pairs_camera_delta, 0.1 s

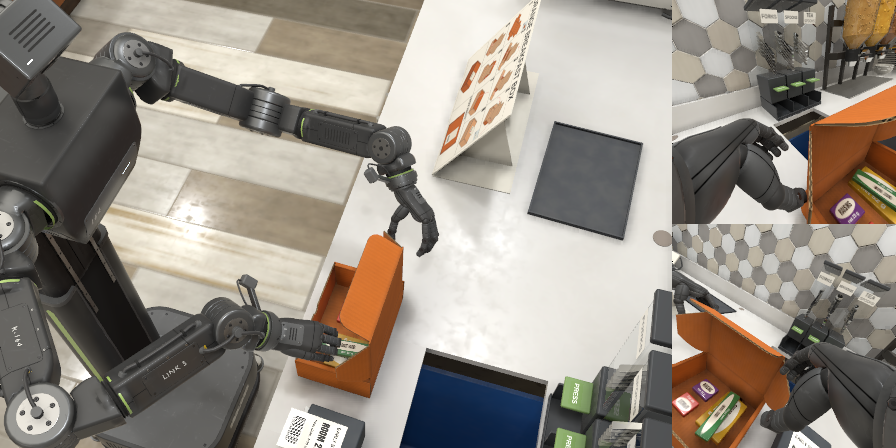R -36 198 1299, 22 29 93, 97 5 -25, 51, tips 13 8 105, 18 71 105, 4 71 105, -10 72 102, -23 73 92. L 142 41 1480, -23 89 38, -86 -38 35, 51, tips 12 -7 104, 18 -71 106, 3 -71 105, -11 -71 102, -23 -74 91. Base. Camera 2323, -3 -56 -83

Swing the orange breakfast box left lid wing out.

R: position x=+36 y=+34 z=-24 rotation rx=+9.4 ry=-2.9 rz=-2.0 thumb thumb_x=+0 thumb_y=+0 thumb_z=+0 index index_x=+0 index_y=+0 index_z=+0 ring ring_x=+0 ring_y=+0 ring_z=+0 | L: position x=+0 y=+0 z=+0 grip=+1 thumb thumb_x=+1 thumb_y=+1 thumb_z=+0 index index_x=+0 index_y=+0 index_z=+0 middle middle_x=+0 middle_y=+0 middle_z=+0 little little_x=+0 little_y=+1 little_z=+0 | base forward=+0 left=+0 turn_left=+0.0
